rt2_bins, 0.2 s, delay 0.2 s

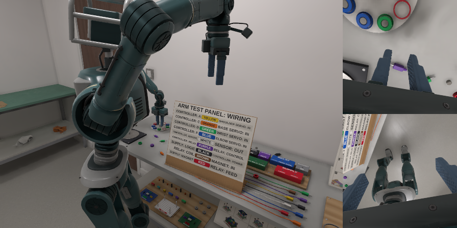R 393 -137 556, 0 0 -100, 0 -100 0, 110. L 196 561 77, 0 0 -100, 79 -61 0, 27. Base. Camera 229 -815 701, 3 93 -37, 100 -4 0

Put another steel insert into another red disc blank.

0 128 128 128 128 128 128 0 145 92 125 129 127 105 192 128 128 128
